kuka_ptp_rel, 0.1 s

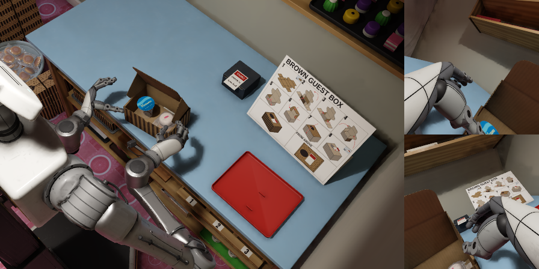R joints 19 47 -73 127 -51 -75 152, 502 -109 968, 69 59 -42, 72 -64 29, 28, tips 15 29 134, 25 73 135, 6 73 135, -11 73 131. L joints 10 36 -73 123 -66 -92 157, 461 134 960, 88 -36 -30, -44 -86 -25, 104, tips 9 10 133, 25 -110 136, 6 -113 135, -12 -113 131. Torso joints 772. Base. Camera -54 -621 2213, 42 29 -86, 67 -74 8

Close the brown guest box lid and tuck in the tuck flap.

R: PTP_REL {A1 1.47, A2 -2.73, A3 -1.55, A4 1.84, A5 0.40, A6 -4.62, A7 -7.17}
L: PTP_REL {A1 -0.44, A2 1.99, A3 2.77, A4 2.00, A5 4.97, A6 3.13, A7 0.01}
